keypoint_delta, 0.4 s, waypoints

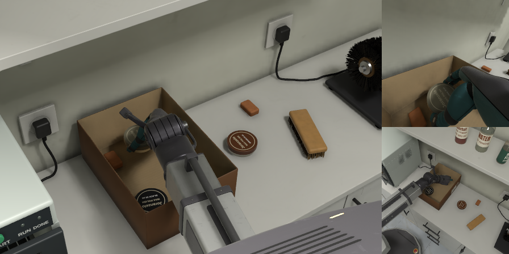R -96 1018 1013, -50 84 23, 42 1 91, 70, tips 17 3 122, 24 88 122, 6 88 123, -8 29 64, -17 31 56. Camera 1096, 2 70 72, 100 -2 0

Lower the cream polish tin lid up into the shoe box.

R502551501506500514495500487t502518499i499486500m500495500r500500499l500500501
